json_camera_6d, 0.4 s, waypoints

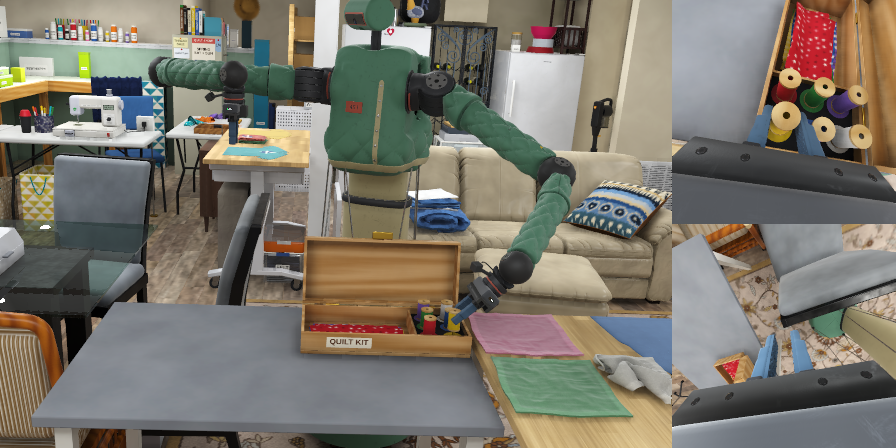R -332 -272 2191, -5 96 28, 8 -27 96, 20. L 321 249 1823, -75 64 16, -3 -28 96, 32. Base. Camera 836, 5 -96 -28
{"right": {"position": [-0.332, -0.272, 2.191], "rotation": [-0.996, -0.068, 0.065, 0.081, -0.273, 0.959], "gripper": 0.020}, "left": {"position": [0.321, 0.249, 1.823], "rotation": [-0.662, -0.713, -0.229, -0.032, -0.279, 0.960], "gripper": 0.032}, "base": [0.000, 0.000, 0.000]}

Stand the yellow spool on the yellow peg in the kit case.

{"right": {"position": [-0.332, -0.272, 2.191], "rotation": [-0.996, -0.069, 0.065, 0.081, -0.272, 0.959], "gripper": 0.020}, "left": {"position": [0.321, 0.259, 1.825], "rotation": [-0.663, -0.713, -0.229, -0.032, -0.278, 0.960], "gripper": 0.028}, "base": [0.000, 0.000, 0.000]}
